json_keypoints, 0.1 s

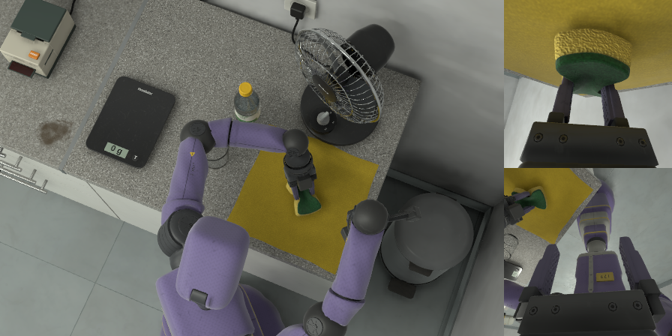R 379 4 1207, 0 0 -100, 0 -100 0, 68. L 353 201 915, -3 -44 -90, 100 -6 -1, 30. Camera 104 -212 2708, 8 28 -96, 92 -38 -3
{"right": {"points": [379.2, 4.2, 1327.3, 379.1, 48.0, 1207.2, 379.1, -40.0, 1207.3]}, "left": {"points": [356.8, 254.4, 1022.3, 377.7, 199.9, 914.6, 328.1, 202.9, 914.9]}}

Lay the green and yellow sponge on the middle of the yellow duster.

{"right": {"points": [379.0, 4.3, 1327.4, 378.8, 48.1, 1207.3, 378.8, -39.9, 1207.4]}, "left": {"points": [366.8, 251.5, 1008.4, 375.9, 194.5, 900.7, 331.4, 205.3, 901.0]}}
